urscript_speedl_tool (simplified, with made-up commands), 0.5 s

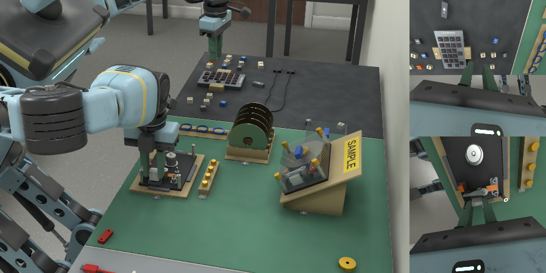R -117 716 1051, 0 100 0, 97 0 -23, 23. L 29 633 1525, 0 100 0, -45 0 -89, 22. Base. Camera 765, 0 51 86, 100 0 0

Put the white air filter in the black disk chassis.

right: speedl(in_tool([0.001, 0.001, 0.018, 0.00, 0.00, 0.00]), a=5)
right: rq_move(255)
left: speedl(in_tool([0.000, 0.000, 0.000, 0.00, 0.00, 0.00]), a=5)
left: rq_move(204)
set_base([0.000, 0.000, 0.000])
